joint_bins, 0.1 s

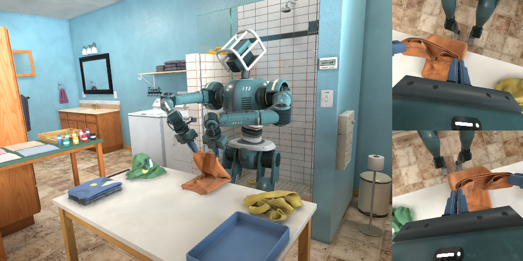R joints 90 24 -101 78 121 -87 53, 433 -71 1009, -46 17 -87, 7 98 16, 5. L joints 79 24 -85 78 109 -96 58, 434 71 1007, -46 -18 -87, -9 98 -16, 3. Torso joints 477. Base. Camera 1447 776 1382, -76 -62 -20, -63 78 -5

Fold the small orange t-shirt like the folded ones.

124 124 128 117 126 127 122 15 126 124 127 118 126 128 122 0 128 128 128 128
